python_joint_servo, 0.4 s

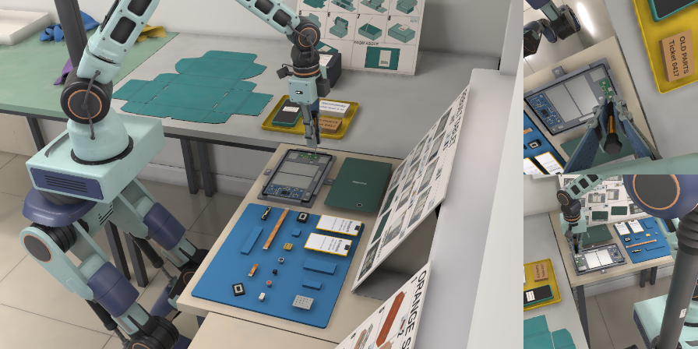R joints -29 33 5 100 -7 44 -134, 473 272 846, 7 -1 -100, 13 99 0, 11. Torso joints 282. Base. Camera 889 -959 1642, -35 75 -57, 93 37 -8
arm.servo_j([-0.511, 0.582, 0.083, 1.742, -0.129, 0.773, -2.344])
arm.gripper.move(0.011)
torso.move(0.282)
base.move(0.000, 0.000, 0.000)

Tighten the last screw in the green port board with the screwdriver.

arm.servo_j([-0.574, 0.609, 0.004, 1.716, -0.079, 0.787, -2.179])
arm.gripper.move(0.006)
